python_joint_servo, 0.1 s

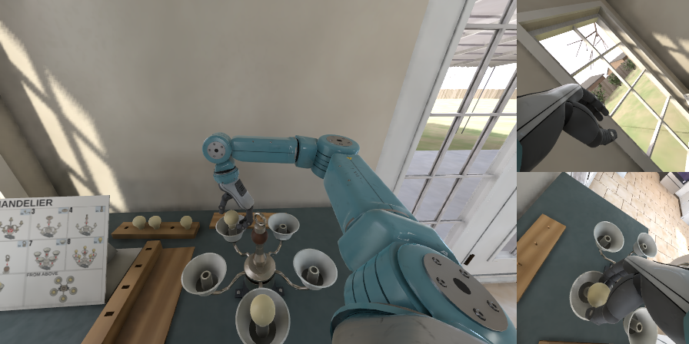R joints 121 65 -102 104 104 -105 -157, 469 -367 196, 41 12 -91, -87 -25 -42, 53, tips 15 13 125, 21 81 126, 4 81 126. L joints 154 43 -62 39 70 -87 -7, 534 472 699, 57 0 -82, -82 0 -57, 30, tips 16 -24 124, 21 -69 125, 4 -69 125. Torso joints 213. Base. Head -54 25. Camera 162 -75 540, 53 -74 -42, -81 -58 0
right.servo_j([2.119, 1.132, -1.774, 1.822, 1.813, -1.827, -2.733])
right.gripper.move(0.053)
right.move_thumb(0.015, 0.013, 0.125)
right.move_index(0.021, 0.081, 0.126)
right.move_middle(0.004, 0.081, 0.126)
left.servo_j([2.694, 0.746, -1.080, 0.678, 1.219, -1.527, -0.119])
left.gripper.move(0.030)
left.move_thumb(0.016, -0.024, 0.124)
left.move_index(0.021, -0.069, 0.125)
left.move_middle(0.004, -0.069, 0.125)
torso.move(0.213)
base.move(0.000, 0.000, 0.000)
head.move(-0.951, 0.436)

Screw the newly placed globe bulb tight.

right.servo_j([2.136, 1.136, -1.791, 1.832, 1.797, -1.831, -2.844])
left.servo_j([2.698, 0.743, -1.081, 0.672, 1.218, -1.527, -0.122])
left.move_thumb(0.016, -0.025, 0.124)
